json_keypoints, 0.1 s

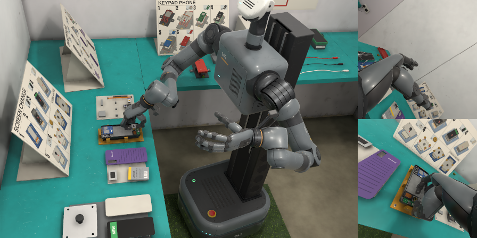R 516 -82 34, -4 2 -100, 94 -35 -4, 8, tips 17 30 108, 25 64 110, 6 44 69, -13 41 61. L 393 318 380, 60 -79 10, -80 -60 -1, 96, tips 17 13 122, 29 -106 124, 6 -107 125, -18 -107 121. Base. Camera 855 1019 1164, -33 -66 -68, -92 39 7
{"right": {"points": [520.3, -84.5, 154.2, 502.7, -77.3, 34.9, 528.8, -86.9, 33.8], "thumb": [17.3, 29.6, 107.9], "index": [25.5, 63.8, 109.5], "middle": [5.6, 43.9, 68.6], "ring": [-13.3, 40.7, 61.0]}, "left": {"points": [320.4, 413.4, 368.6, 346.4, 283.1, 379.6, 438.8, 353.2, 380.5], "thumb": [16.8, 12.6, 122.0], "index": [29.1, -105.9, 123.5], "middle": [5.6, -106.9, 124.6], "ring": [-18.0, -107.0, 121.0]}, "base": [0.0, 0.0, 0.000]}

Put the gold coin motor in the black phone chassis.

{"right": {"points": [518.4, -73.9, 163.7, 495.9, -64.4, 43.7, 542.9, -78.0, 43.8], "thumb": [17.2, 14.3, 110.0], "index": [26.5, 81.1, 111.9], "middle": [5.6, 44.1, 72.9], "ring": [-13.3, 40.2, 64.7]}, "left": {"points": [320.3, 413.3, 368.7, 346.3, 283.1, 379.6, 438.7, 353.2, 380.6]}}
